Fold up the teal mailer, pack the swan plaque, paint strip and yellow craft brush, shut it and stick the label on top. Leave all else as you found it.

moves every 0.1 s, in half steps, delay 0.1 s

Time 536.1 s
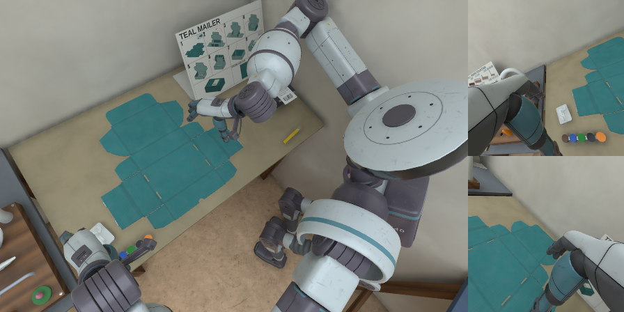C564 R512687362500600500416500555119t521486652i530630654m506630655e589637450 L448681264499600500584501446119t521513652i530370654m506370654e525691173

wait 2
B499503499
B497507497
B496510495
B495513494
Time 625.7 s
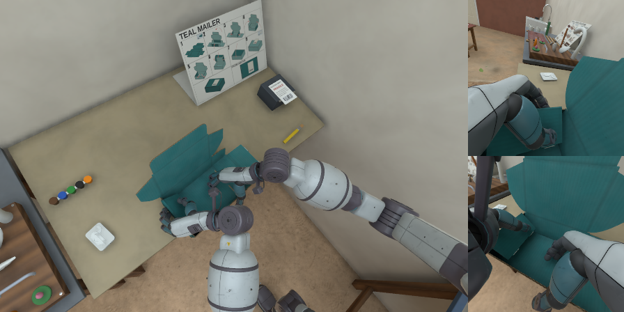C564 R531723311490587452420522556095t521506654i530608654m502634654e667689290 L486720301458569559574488567039t522476653i530418654m505417656e535705177

R520438529506502499500t502530497i499480499m504469499
R510432529516504500500t500495499i500505500m502504499
R501426531524508501500t499485500m501511500
R489422530527510501500m500507500 L501506498
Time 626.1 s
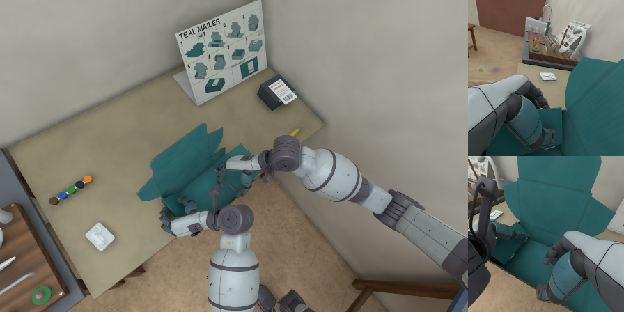C564 R535710318489589457422519559056t523526653i529596654m506609654e670684295 L486719301458569559574488567038t522476653i530418654m505417655e535705177

R478420521527510501500m500495500
R464416510522508502500t500498500
R452418500514508501500m500495500
R441418491508506499500t500501500i500499500m500499500
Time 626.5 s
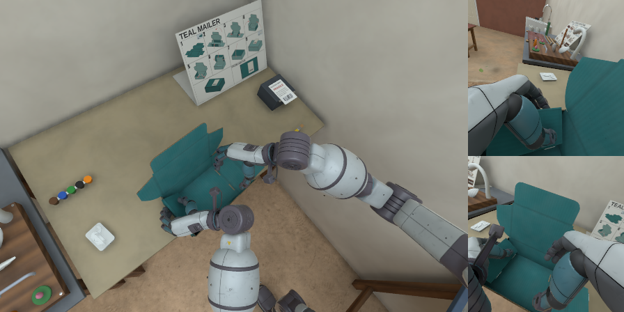C564 R530692323485596475426506567083t521508653i530608655m506614654e665681300 L486719301457569559574488567038t522476653i530418654m505417655e535705177

R434420483504506498500t500499500i499500500m500496500
R432418482t500499500i499500500
R432418482502504501500i500501500
R432416482502506501500i501500500
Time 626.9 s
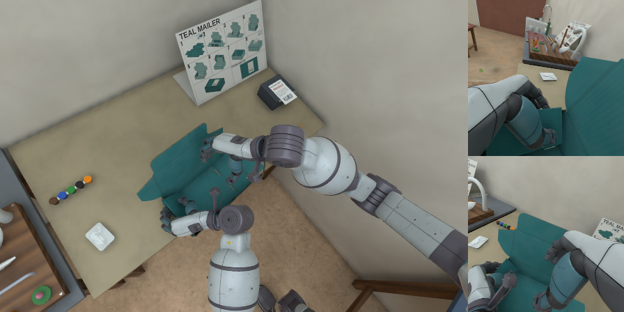C564 R517674321484597480429503570081t521507653i529608655m506609654e645679306 L486719301457569559574488567038t522476653i530418654m505418655e535705177

R432418482501506498500e400462523
R433422485501504498500e403458523
R433430491502504501500e411460516
R435464502
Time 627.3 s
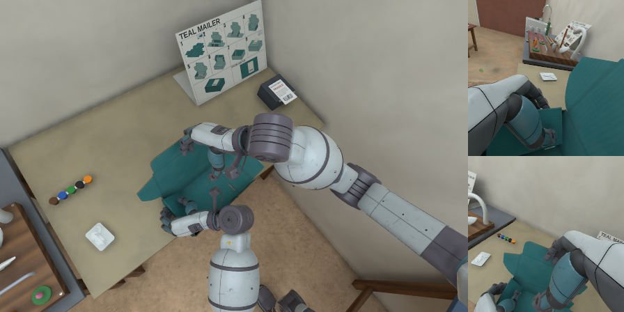C564 R503656317483597482431502573081t521507653i530608655m506609654e624671311 L486719301457569559574488567038t522476653i530418654m506418655e535705177

R435488517502502501500
R442522531
R451546535
R467562525
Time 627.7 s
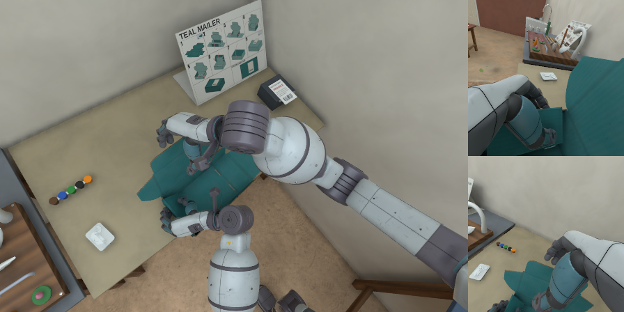C564 R488653321483597482433502574081t521507653i530608655m506609654e610666311 L486719301458569559574488567038t522476653i530419654m506418655e535705177

R486566512
R502560497
R517550485
R530526468
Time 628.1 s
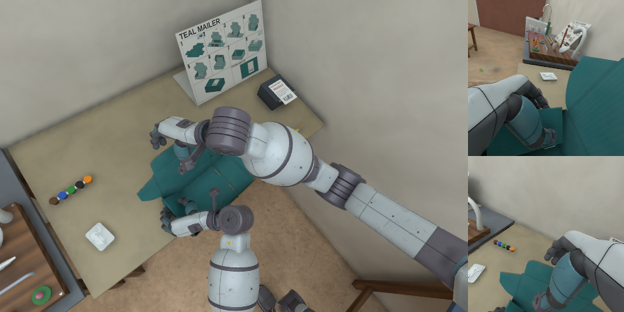C564 R485664323483597482433502574081t521507653i530608655m506609654e613670309 L486720301458569559574488567038t522476653i530419654m506418655e535705177

R540506455
R547496448e532516495
R544496451e531512496
R529498470
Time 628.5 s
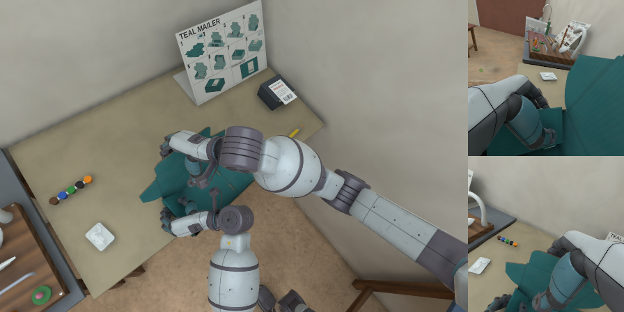C564 R492667315482597483433501574081t521507653i530608655m506609654e620675306 L486720301458569559574488567037t522476653i530419654m506418655e535705177

hold
R500504500
hold
hold
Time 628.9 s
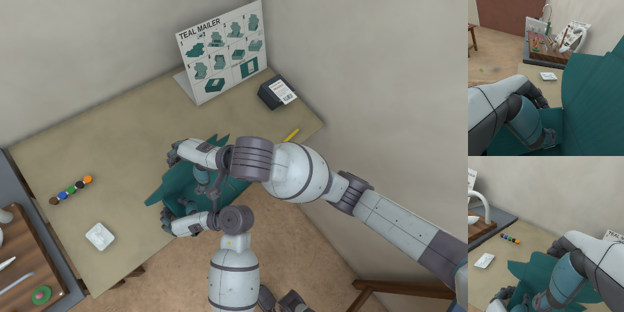C564 R496666311482597483433501574081t521507653i530608655m506609654e622676306 L486720301458569559574488567037t522476653i530419654m506418655e535705177

hold
R501502498
R502502497
R502502497
hold
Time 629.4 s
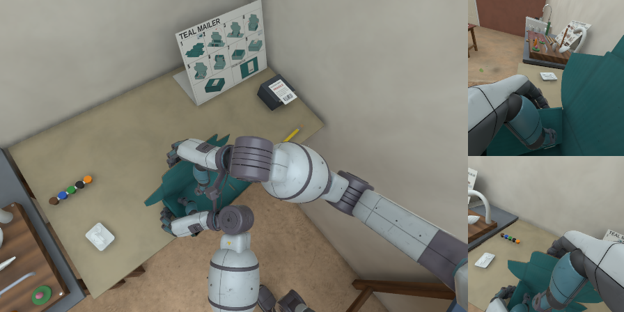C564 R496666310483597483433501574081t521507653i530608655m506609654e622676306 L486720301458569559574488567037t522476653i530419654m506418655e535705177

hold
L499506504495498506500
Rm499500500 L501510508490496513500t500495499i500502500m500502498e491494521
L501512511485496516500t501490498i500506499m500504498
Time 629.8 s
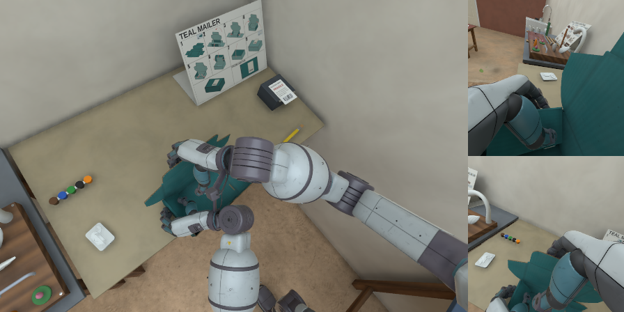C564 R497666310483597483433501574081t521507653i530608655m506609654e622676306 L486720301456569558573490567037t522476653i530419654m506418655e535705178

L500512510484496518500t501485497i499510498m500506498
L497516508484498518500t501486497i499510497
L495520503484500518500t500487498i500511497m501506498
Rm501499500 L492526504481500518500
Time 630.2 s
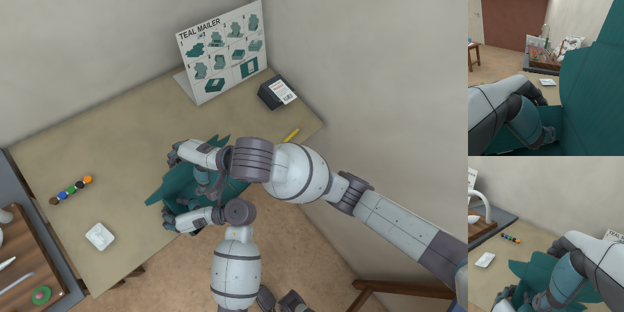C564 R497666310483597483433501574081t521507653i530608655m505609654e622676306 L486721302447569549572506569029t523470652i530420654m505421654e533704182

L490530503481500518500i500509498m500503499
L488528503486500512500t497489498i499508498
Lt495490499i499508498m500502500
Lt493492499i499508498m500501500
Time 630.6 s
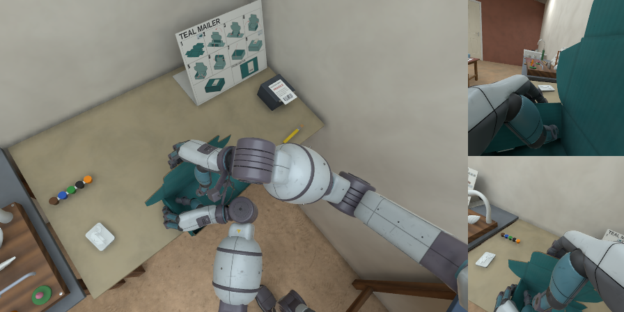C564 R497666310483597483433501574081t521507653i530608655m506609654e623676305 L486723302440567544571521567029t529470652i530419654m506422653e532703184

L490518503496498502500t492493499i500508498
L492518501t492495500i500507499
Lt492494499i500508498
L487518500t493488498i500512497m500503499
